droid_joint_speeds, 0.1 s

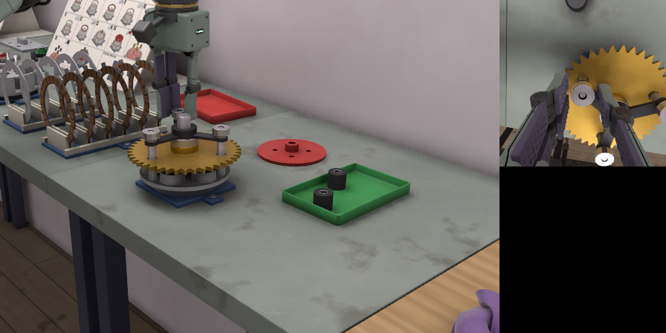R joints -24 104 71 115 69 100 85, 558 -243 112, 0 0 -100, 1 -100 0, 31. Torso joints 582. Base. Camera -193 -908 417, 76 53 -38, 58 -81 1

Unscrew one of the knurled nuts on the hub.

[0.06, -0.17, -0.11, 0.00, 0.12, 0.18, 1.81, 0.89, -0.001, 0.000, 0.000, 0.00]
